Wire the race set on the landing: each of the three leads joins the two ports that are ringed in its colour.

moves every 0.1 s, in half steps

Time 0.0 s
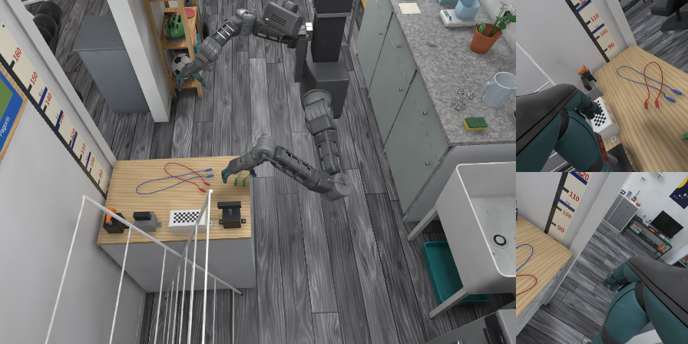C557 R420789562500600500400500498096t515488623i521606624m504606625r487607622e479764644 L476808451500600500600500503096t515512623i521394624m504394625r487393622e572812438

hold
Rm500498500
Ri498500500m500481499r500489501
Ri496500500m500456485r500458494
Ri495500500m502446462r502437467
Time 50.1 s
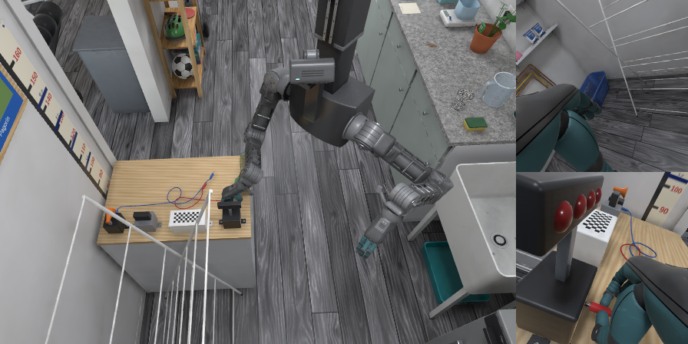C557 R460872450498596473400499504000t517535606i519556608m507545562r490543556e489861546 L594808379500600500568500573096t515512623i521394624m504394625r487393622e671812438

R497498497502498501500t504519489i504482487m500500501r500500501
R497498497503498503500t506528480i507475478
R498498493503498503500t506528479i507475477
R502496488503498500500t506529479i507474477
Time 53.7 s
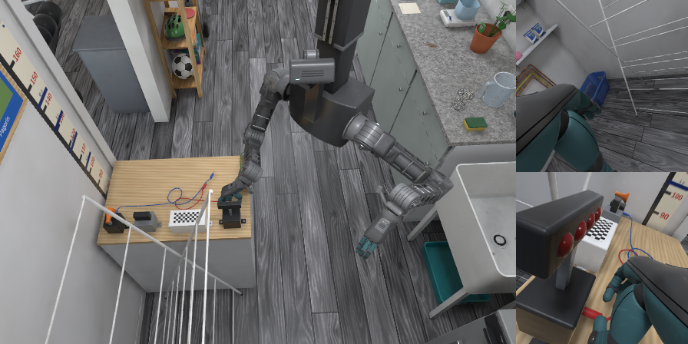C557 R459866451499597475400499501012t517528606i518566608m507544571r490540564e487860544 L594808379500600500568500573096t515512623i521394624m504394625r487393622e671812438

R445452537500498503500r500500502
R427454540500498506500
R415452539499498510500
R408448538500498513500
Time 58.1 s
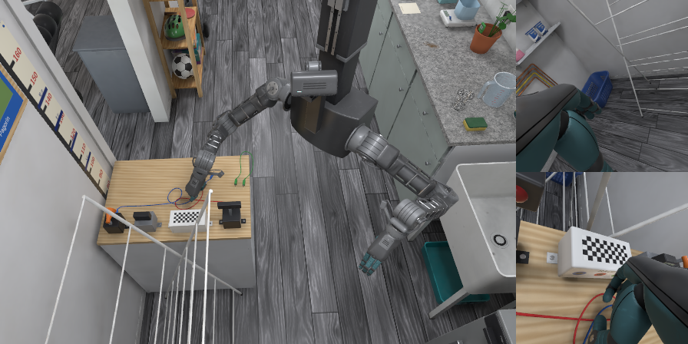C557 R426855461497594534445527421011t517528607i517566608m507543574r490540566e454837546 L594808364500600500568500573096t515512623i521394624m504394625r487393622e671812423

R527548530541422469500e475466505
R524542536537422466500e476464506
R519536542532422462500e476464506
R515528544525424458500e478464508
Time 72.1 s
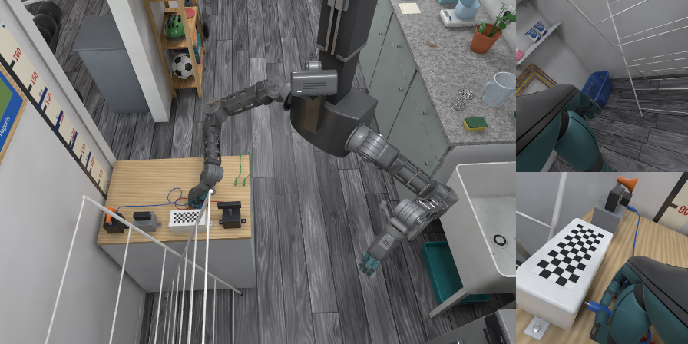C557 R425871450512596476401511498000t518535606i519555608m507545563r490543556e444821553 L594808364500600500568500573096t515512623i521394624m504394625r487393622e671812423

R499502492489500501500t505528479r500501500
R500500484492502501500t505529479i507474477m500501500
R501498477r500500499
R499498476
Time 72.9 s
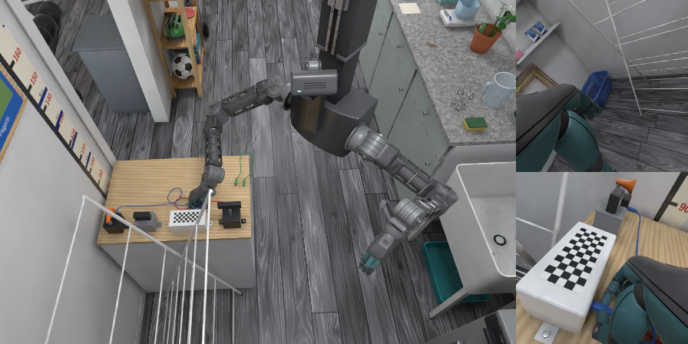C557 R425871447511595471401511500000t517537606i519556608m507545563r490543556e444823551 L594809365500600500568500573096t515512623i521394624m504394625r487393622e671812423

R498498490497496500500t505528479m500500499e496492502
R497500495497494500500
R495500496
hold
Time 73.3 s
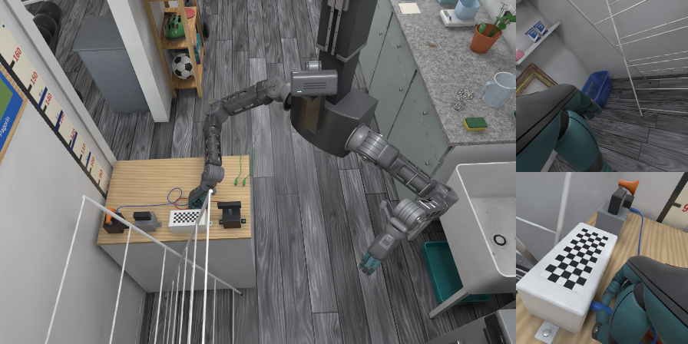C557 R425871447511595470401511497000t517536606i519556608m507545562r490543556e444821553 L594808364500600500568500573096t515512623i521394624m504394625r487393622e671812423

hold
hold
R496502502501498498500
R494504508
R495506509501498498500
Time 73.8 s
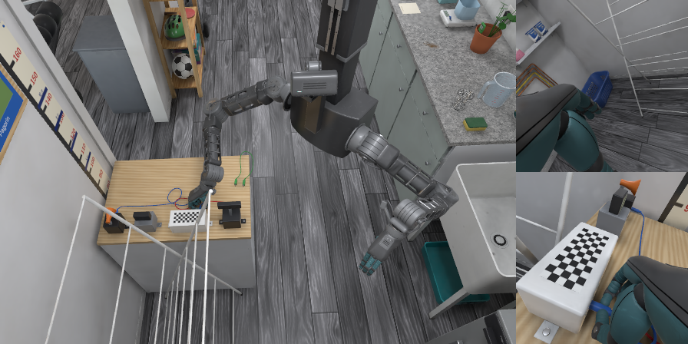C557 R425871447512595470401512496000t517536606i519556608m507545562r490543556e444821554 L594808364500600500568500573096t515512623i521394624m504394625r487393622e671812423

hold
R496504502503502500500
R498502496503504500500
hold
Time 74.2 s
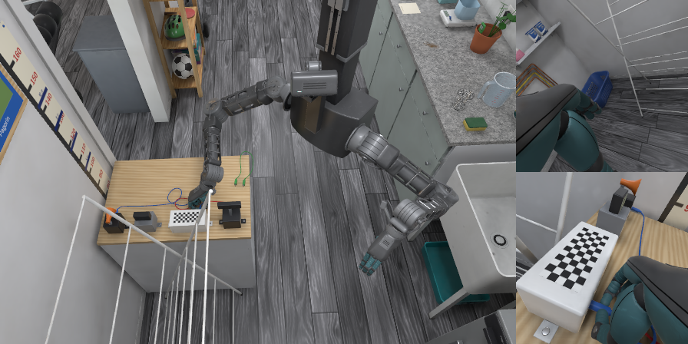C557 R425871447512595471401512496000t518537606i519556608m507545562r490543556e444821553 L594808364500600500568500573096t515512623i521394624m504394625r487393622e671812423

hold
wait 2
Li499500500m500507500r500502500
Li497500500m500533494r500520501
Li495500500m501555473r501551487
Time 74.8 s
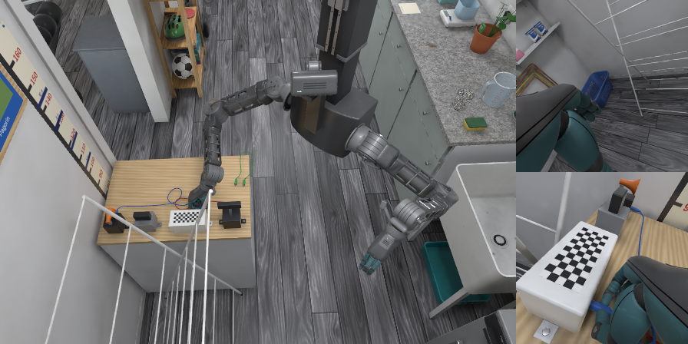C557 R425871447512595471401512497000t518537606i519556608m507545562r490543556e444822553 L594808364500600500568500573096t515512623i520394624m504407625r487400622e671812423

Lm502549457r502561457
Li497500500m502525462r502540448
Lm501507480
Lm500502493r501501488
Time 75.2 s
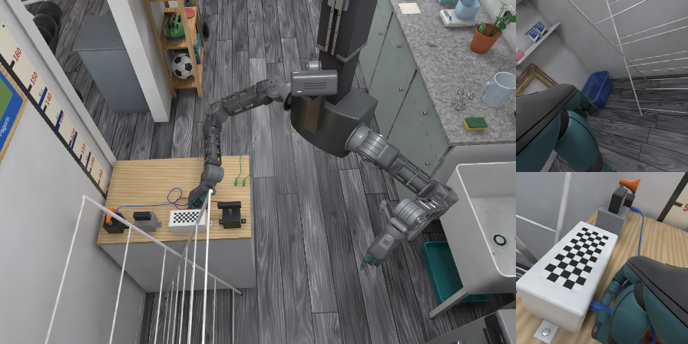C557 R425871447512595471401512497000t518537606i519556608m507545562r490543556e444822553 L594808364500600500568500573072t515512623i515395624m506456580r490460572e671812423

Lm500501495r500500495
Rt503522485i505478484 L497500500t500495501i500509501
R498502499t501508496i502491496 L491504508505504504500t500488501i500516500
R500502500t500499500i500501500 L479510519509510511500t500486501i500515496
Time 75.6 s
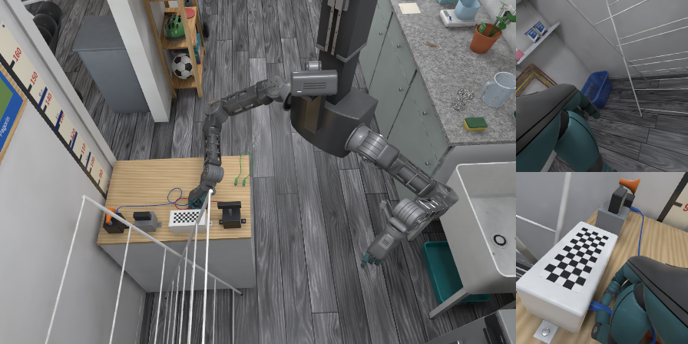C557 R425871447512595471401512497000t518536606i519556608m507545562r490543556e444821553 L593809365500600501569500573060t515506624i515405625m506457575r490460567e671812423

R500502500t500497500i499503500 L462518536517518520500t500489498i500514487
Rt500495500i499505500 L448528553525526526500t500490492i501512484
R502500501t500492501i498510499m500499505r500498504 L435534565531532531500t500487483i501510488
R499492504t500493500i499508499m500498507r500497506 L427540572534534534500i501510495
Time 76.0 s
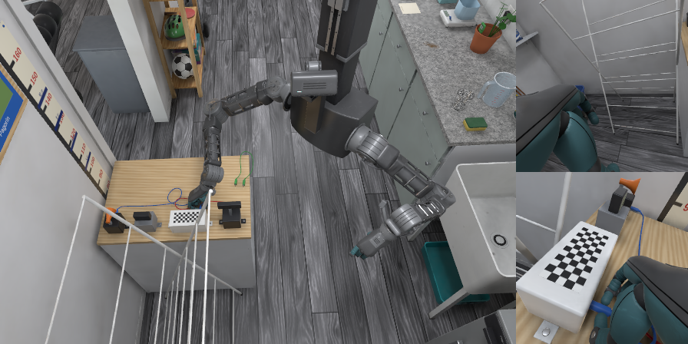C557 R425871447512595471401512497008t517530607i518562608m507545564r490542557e444822553 L583814375485597518580502560034t516489616i516424608m506457575r490460567e671817425

R495478509t500498500i499504500m500498507r500498507 L424542575534536537500t500489490i501510499e494530513
R494466516m499500506r500500506 L423542576536536538500t501490497i500505500
R496454530t500502500i500499500m499500505r500500504 L421542575536536538500t502489499i501504500
R492446543 L420544574536536538500t500499499i500503499m500500499r500500499
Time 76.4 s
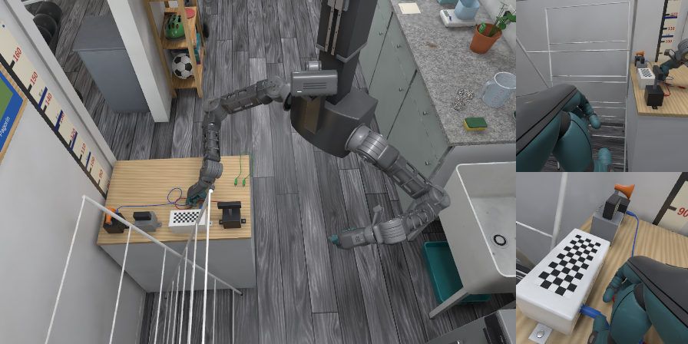C557 R425865450512595471401512497012t517528607i517566608m506543573r490540565e443819556 L566822392470583546591512539017t517476607i517432608m506457575r490460567e669823426

R482438553500502494500 L419544575531534534500t500492497i502512495m500500497r500500497
R469436555500506487500 L417542574525528526500t500499500i500501500m500499500r501500500
R453434547498508477500 L416540576511522515500t501499501m500500501
R442434535498510472500 L413538576500518506500t501499500i500500501m500500501r500500501e469492459
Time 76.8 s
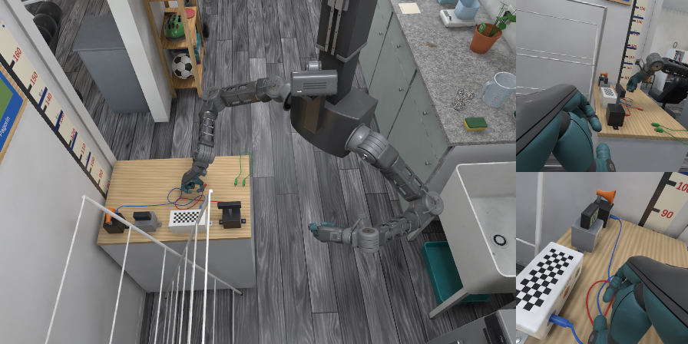C557 R419852461519594470402520500011t517528607i517566608m506543574r490540566e441813566 L549829408468568566595523522011t517472606i518436607m506456574r490460566e663827423

R446446520498510472500 L412534577491512498500t501499500i500498501m500500501e464482449
R460462511498506477500 L413532576487510494500e451490446
R482482503497502487500 L413532576484508492500e433514452
L412532577484508492500e416536461
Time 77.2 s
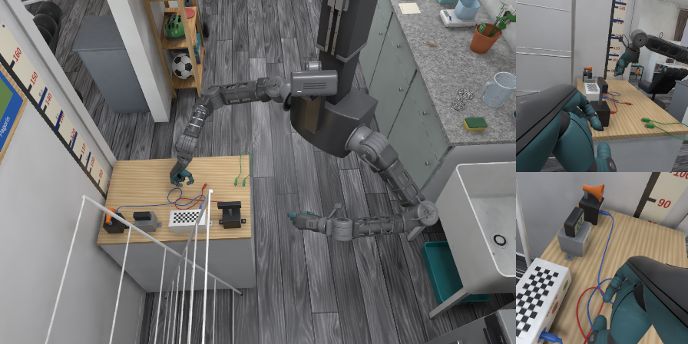C557 R411844464532589467406535504011t517529607i517566608m506543574r490540566e440809566 L531836424476574563597522511011t518471606i518434608m506456575r490460566e653826412

L410532579482506490500e402550470
L410532579482506490500
L412532577484508492500
R499500502 L412532577484508492500
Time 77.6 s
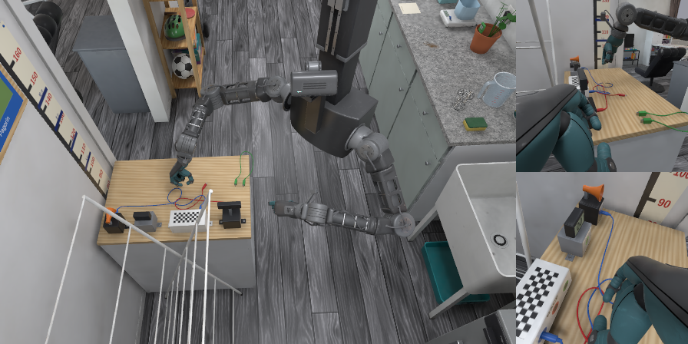C557 R411843464531589467406535504011t517529607i517566608m506543574r490540566e440809566 L513843440485582555599516503011t518471606i518434608m506456575r490460566e631837408

L412532577484508492500
L410532579484508492500
L412534580484508492500
L413532579484508492500
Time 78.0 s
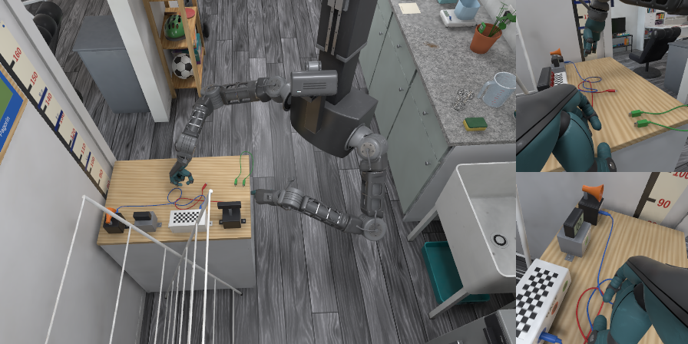C557 R411843464531589467406535504011t517529607i517566608m506543574r490540566e440809566 L496850455493589546599510496011t518471606i518434608m506456575r490460566e605844409

L413532579484508492500
L413532579485508493500
L419530575485508493500
L429528566487506494500
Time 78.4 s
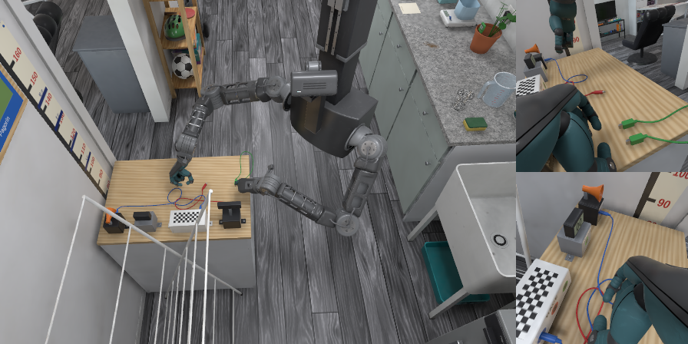C557 R411843464531589467406535504011t517529607i517566608m506543574r490540566e440809566 L479857471501593536599503489011t518471606i518434608m506456575r490460566e581845416

L446520549491504495500
L466514531494502498500
L484506516496502499500
hold
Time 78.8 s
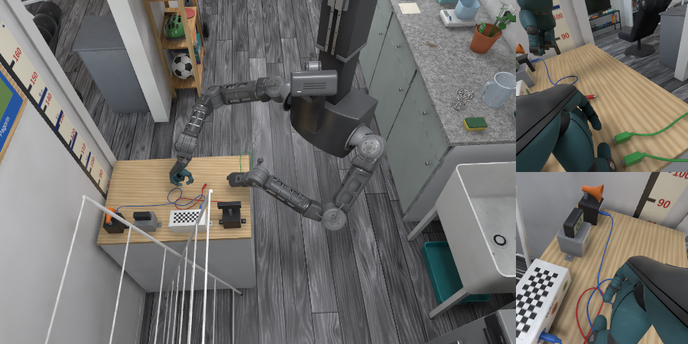C557 R411843464531589467406535504011t517529607i517566608m506543574r490540566e440809566 L470860478504595531599500487011t518471606i518434608m506456575r490460566e571843422

L498500499500500500500
hold
L502502501
L509518508
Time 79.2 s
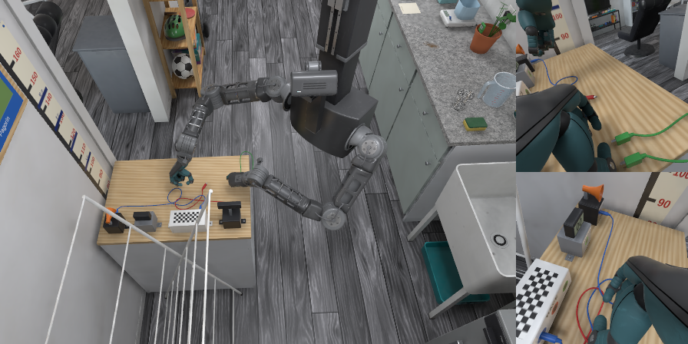C557 R411843464531589467406535504011t517529607i517566608m506543574r490540566e440809566 L470860478504595530599500487011t518471606i518434608m506456575r490460566e571843422

L517536514
L523554522
L525562523
L519558518
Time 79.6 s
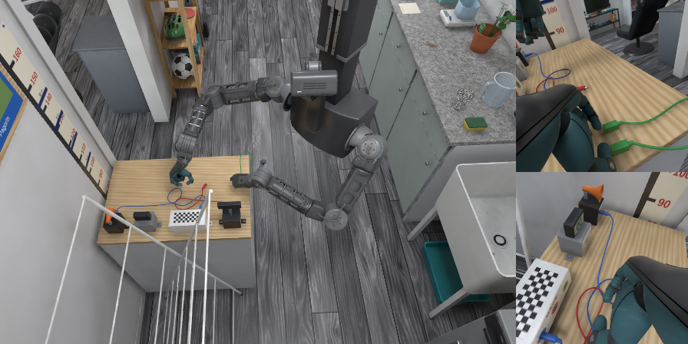C557 R411843464531589467406535504011t517529607i517566608m506543574r490540566e440809566 L474869482504595531599500487011t518471606i518434608m506456575r490460566e576848424

L511546509
L505532504
L503524500
L503516500
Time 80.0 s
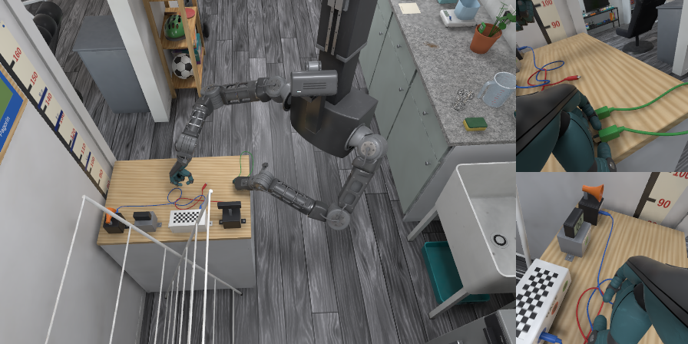C557 R411843464531589467406535504011t517529607i517566608m506543574r490540566e440809566 L476877483504595531599500486011t518471606i518434608m506456575r490460566e579850425

L504510498
L503504500
hold
hold
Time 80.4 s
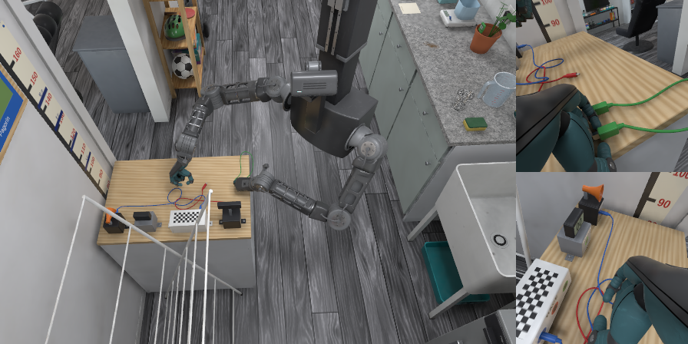C557 R411843464531589467406535504011t517529607i517566608m506543574r490540566e440809566 L476878483504595531599500486011t518471606i518434608m506456575r490460566e579851425

L500500503t499495500i500505500
L500498503
L500498503t500496500i500505500
Li501505500
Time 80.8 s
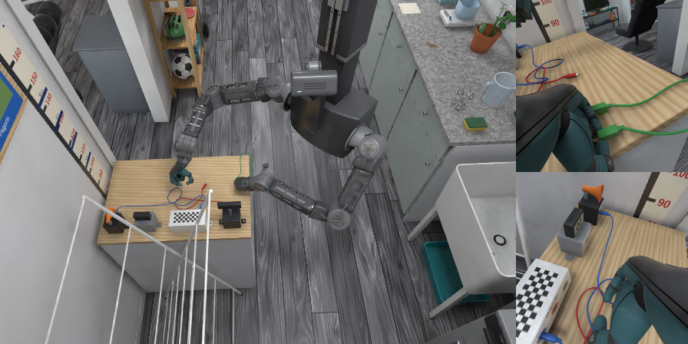C557 R411843464531589467406535504011t517529607i517566608m506543574r490540566e440809566 L476878483504595531599500486004t517467606i518439608m506457575r490460566e579851425

Li501505500
Lt500498500i501505500
Lt501496497i501506496m500500498r500500499
Lt501489494i502511492m500500497r500500497
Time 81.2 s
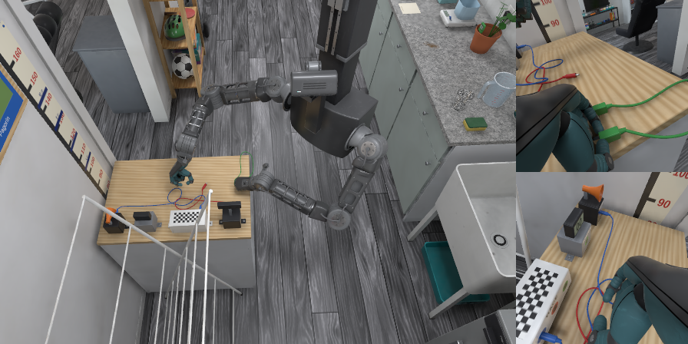C557 R411843464531589467406535504011t517529607i517566608m506543574r490540566e440809566 L476878484504595531599500486002t518466606i519442609m506456574r490460566e579851425

Lt502484490i503516488m500500497
Lm500500497r500500497
R502500501501500498500t500496500i500504500 L500498500t502482490i504518488m500500497r500500497
R509498508502498491500e499492507 L500490500m500500497
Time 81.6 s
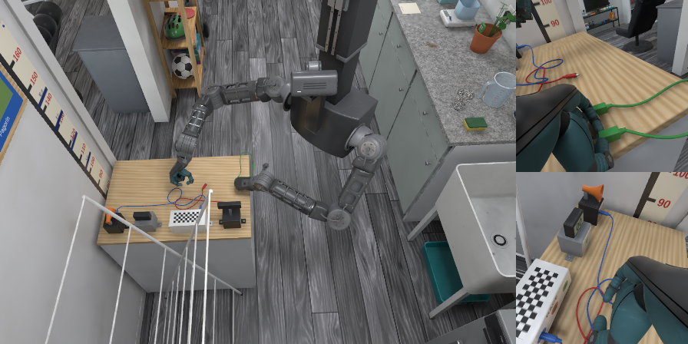C557 R411843464532589467406535504012t517528606i517567608m506543574r490540566e440809566 L476878484504595531599500486001t518465605i519442608m506456570r490460562e579851425

R519496518503496481500 L500478500m500500497r500500497
R531492534503492466500 L499460502
R545490549506486453500 L496444499502500501500m500500497r500499497
R555488556507484445500 L484436494501498508500
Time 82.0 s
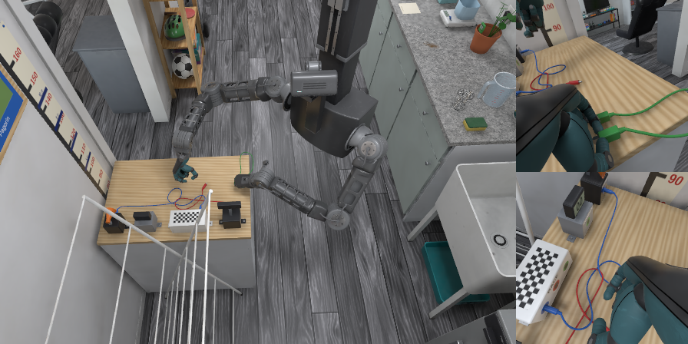C557 R418842470552581472416554500017t517525607i517570608m506543574r490540566e441808570 L476871484504595531599500487001t518465606i518442609m506456566r490460558e577849424

R554488553508484447500 L468436489501496517500m500500497
R542490543508486457500 L443442481501490530500i504519487m500499498r500499499
R528494529504490470500 L421450473501486543500
R514496514503496484500 L405456467500484550500
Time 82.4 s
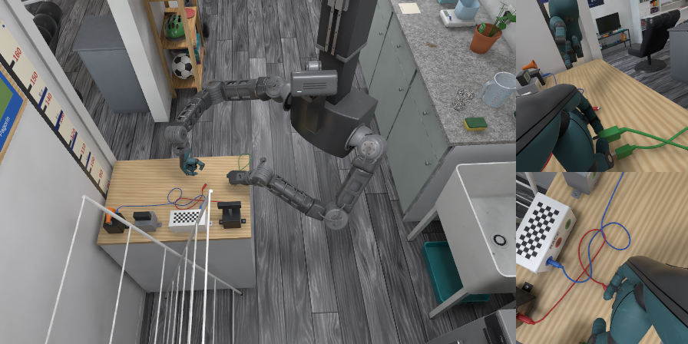C557 R428839479576563481436577496017t517525607i517570608m506543574r490540566e441808573 L465858480484594531598520492001t518465606i519443609m506456563r490458557e575848424

L402460467502482554500m500499499r500499499
L404464469502482551500
L414470472501484548500
L434478479500488537500
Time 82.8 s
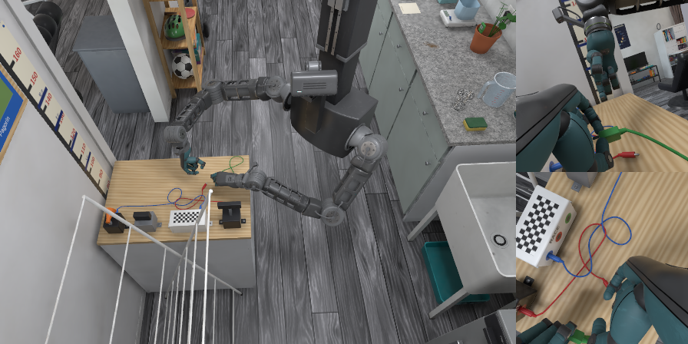C557 R429839480577561482438578497017t517525607i517570608m506543574r490540566e441808573 L444850474450581529585552502001t518465606i519443609m506455563r490457556e572850431

L458488485501492524500
L480494493500494513500
hold
hold
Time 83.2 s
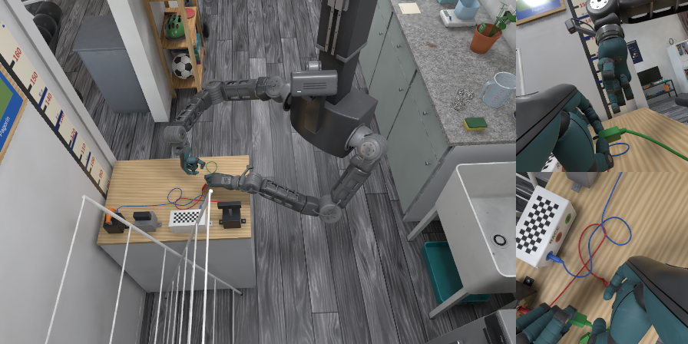C557 R429839480577561482438578497017t517525607i517570608m506543574r490540566e441808573 L438848472440575527579561506001t518465606i519443609m506455563r490457556e571852435

hold
R507506498498498499500
R515514497497498497500
R528526498493498496500 L500500500
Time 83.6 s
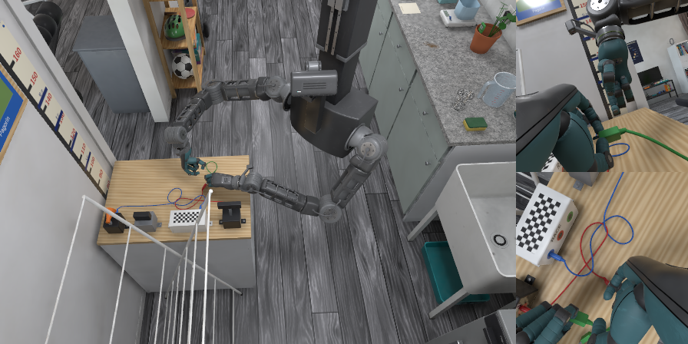C557 R430840480578560482438579495017t517525607i517570608m506543574r490540566e442808573 L438848472439575527579561506001t518465606i519443609m506455563r490457556e571852435

R537532497491498495500
R539532494493498496500
R536528494494498498500
R529522493
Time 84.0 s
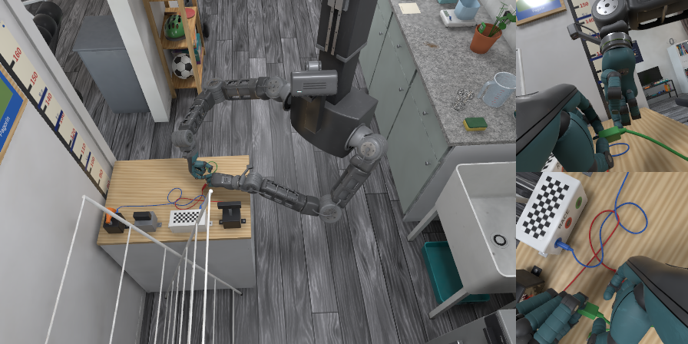C557 R438846479579557480440580490017t517525607i517570608m506543574r490540566e443810577 L438848472439575527579561506001t518465606i519443609m506455563r490457556e571852435

R522518495498500499500
R517512496 Lt502483491i504519486r500499500
R510508498
R506504500
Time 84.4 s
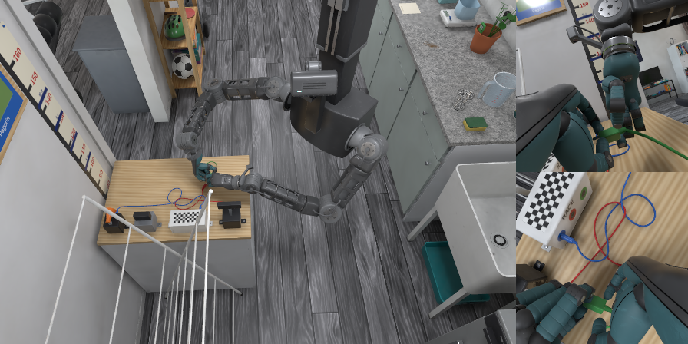C557 R441849478580557479441580490017t517525607i517570608m506543574r490540566e444811578 L438848472439575527579561506002t518465606i518443609m506455563r490457556e571852435

hold
hold
Rt500505500i500495500
hold
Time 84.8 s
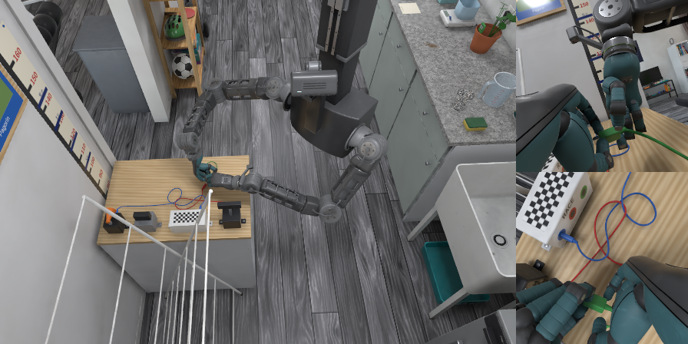C557 R442849478580557479441580490013t517527607i517567608m506543574r490540566e444811578 L438848472439575527579561506002t518465606i518443609m506455563r490456556e571852435

Ri500495500
Ri500495500
Rt500501500i501495500
Rt500502500i501495500
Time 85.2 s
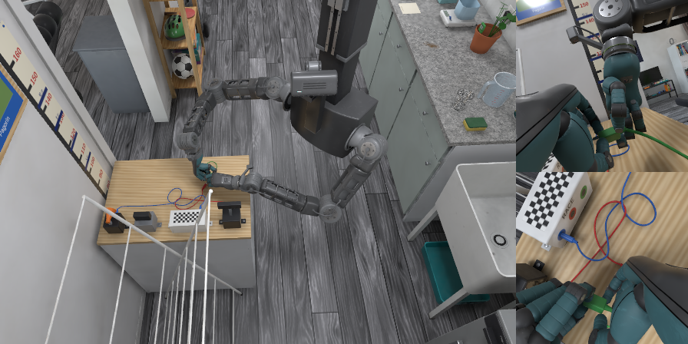C557 R442849478580557479441580490007t517530607i518562608m506543574r490540566e444811578 L438848472439575527579561506002t518465606i518443609m506455563r490456556e571852435

Rt500503500i500499500
Rt500503500
Rt500500499i500498499
Rt501509495i502487493m500500499r500500499
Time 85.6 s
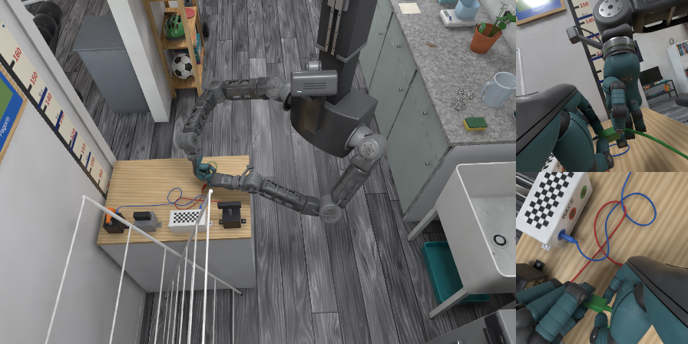C557 R442849478580557479441580490005t517532606i518561608m506543574r490540566e444811578 L438848472439575527579561506002t518465606i518443609m506455563r490456556e571852435

Rt503520488i505478485m500500497r500500497
Rt504527482i506474479
Ri506475481m500500497r500500497
Rt505522487i505479486m500500497r500500497
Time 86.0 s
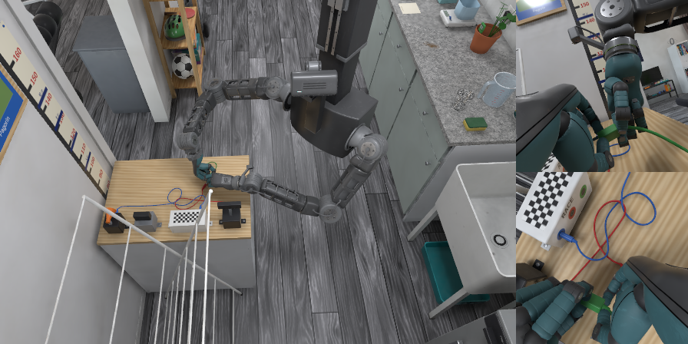C557 R442850478580557480441580490000t517537603i519556605m506543570r490540562e444811578 L438847472439575527579561506002t519465606i518443609m506455563r490456556e571852435

Rt505524485i505477484m500500497
Rt504521486i505480487m500500497r500500497
Rt504521485i505479486m500500497
Rt504522483i505478484m500500497r500501497
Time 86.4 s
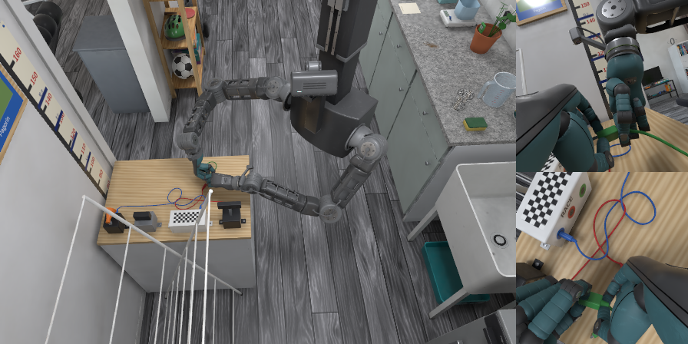C557 R442850478580557480441580490000t518541604i520551605m506543566r490540559e444811578 L438847472439575527579561506002t519465606i518443609m506455563r490456556e571852434

Rt505524481i506477482
Rm500501498
Rt505526479i506476479r500501499
R498496496m500501499
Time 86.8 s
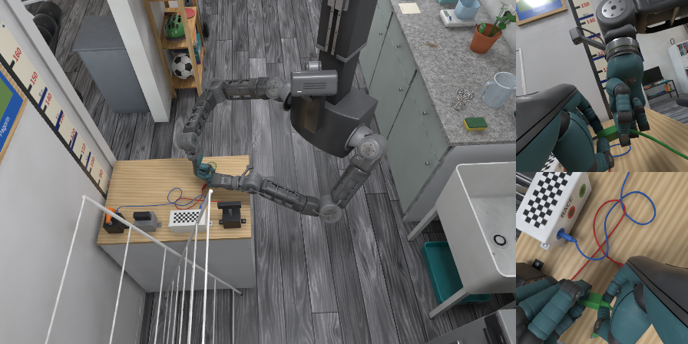C557 R442850478580557480441580490000t517542605i519551607m506544564r490542557e444811578 L438847472439575527579562506002t519465606i518443609m506455563r490456556e571852434

Ri506476479m500501499r500501499 Lt500483491i504519485
R498496499t504518487i504484487m500500502r500500502
R500498500t501500497i500503497m500500504r500499505
Rt500485502i498517501m500500507r500497507
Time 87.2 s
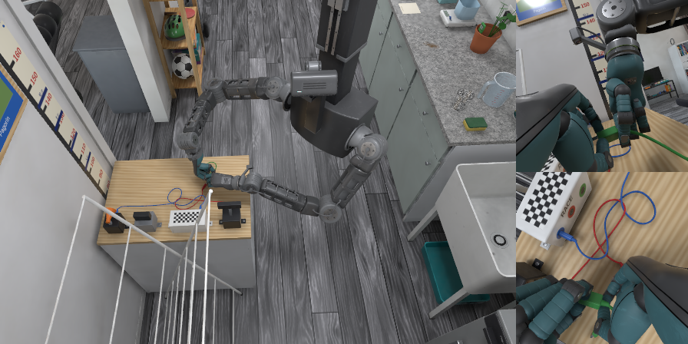C557 R442850479580557480441580490000t517541604i519553606m506544566r490541560e444811578 L438847472439575527579562506002t518465606i519443608m506455563r490456556e571852435

Rt499483500i497519501m500500505r500498507
R493494499t500481502i498516502r500500505
R492494501t500492500i499506500m500499505
R487490503t500498501i500501500
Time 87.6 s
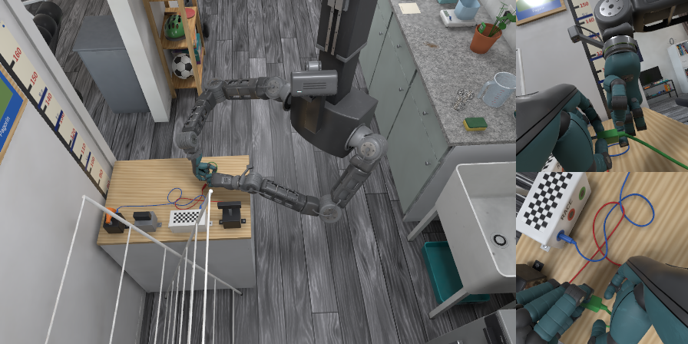C557 R441849479580557479441580490019t517523606i517571607m506543573r490540566e444811578 L438848472439575527579561506001t516465606i519443608m506455563r490456556e571852435

R485486503t500502500i500498500m500500503
R483486501
R487490500
hold
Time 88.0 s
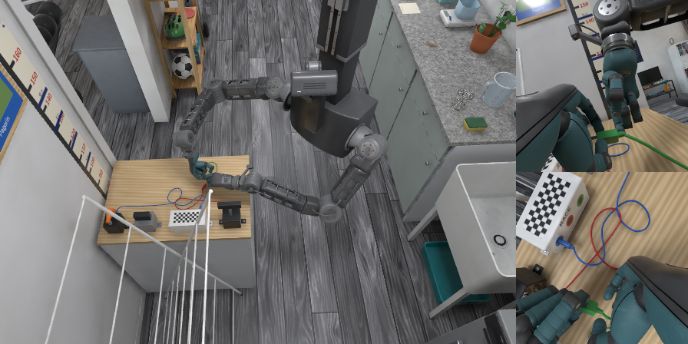C557 R438846479580557479441580490017t517524606i517569608m506543574r490540566e443810577 L438848472439575527579561506001t516465606i519443608m506455563r490456556e571852435

hold
R499500502
hold
R500500500 Lt504483490
R504502498
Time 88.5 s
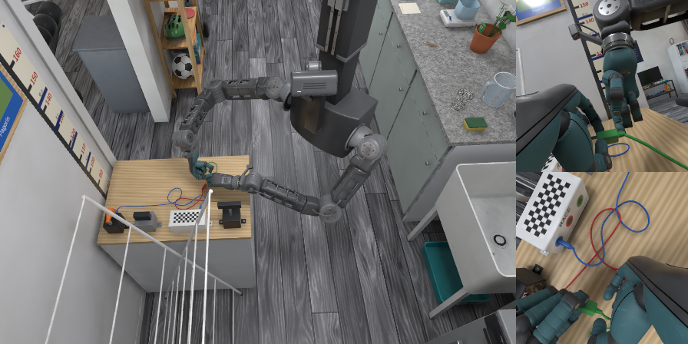C557 R438846479580557479441580490017t517524606i517569608m506543574r490540566e443810577 L438848472439575527579561506001t516465606i519443608m506455563r490456556e571852435

R507506498
R513510497
R515512497
R515512497500502500500
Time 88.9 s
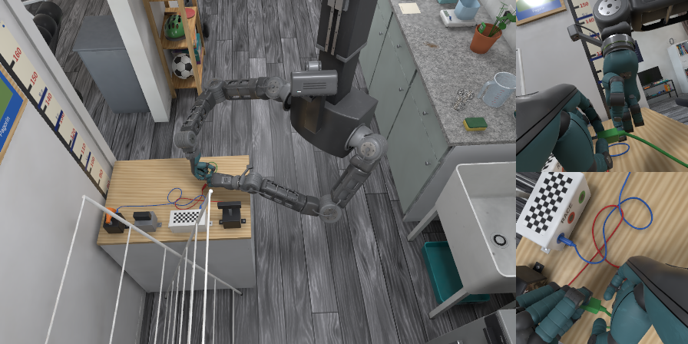C557 R440848478580557480441580490017t517524606i517569608m506543574r490540566e443811578 L438848472439575527579561506001t517465606i519443608m506455563r490456556e571852435

R510510498e500498503
Re499494502
R501500498
hold
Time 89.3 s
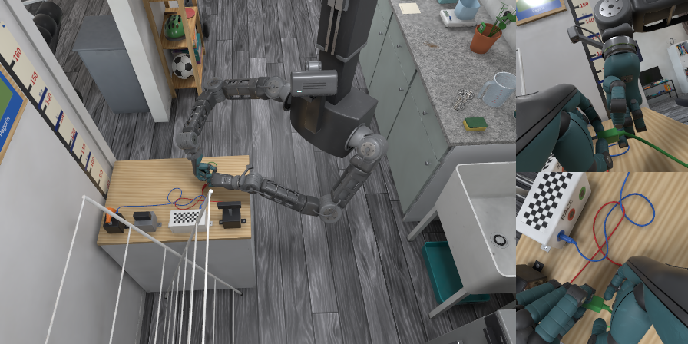C557 R441849478580557479441580490017t517524606i517569608m506543574r490540566e443810578 L438848472439575527579561506001t517465606i519443608m506455563r490456556e571852435

Rt500503500i500495500
hold
Rt500503500i500495500
Rt501503500i501495500
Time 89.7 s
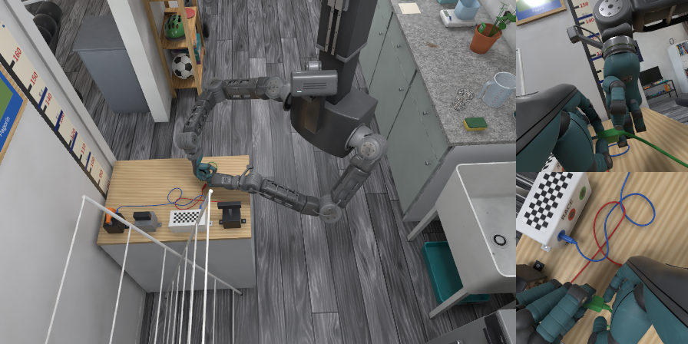C557 R441849478580557479441580490012t517527606i517565608m506543574r490540566e443810578 L438848472439575527579561506001t517465606i519443608m506455563r490456556e571852435

Ri501495500
Rt500503500i500500499
Rt500503500i500501500
Rt500503500
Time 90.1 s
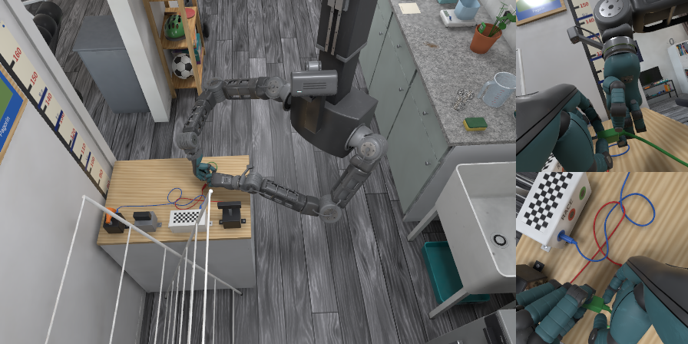C557 R441849478580557479441580490007t518531606i518563608m506544574r490540566e443810578 L438848472439575527579561506001t517465606i519443608m506455563r490456556e571852435

Rt500503500
Rt500503500
Rt500503500
hold
Rt500501498i500495498
Rt501509494i502488494m500500497r500500497
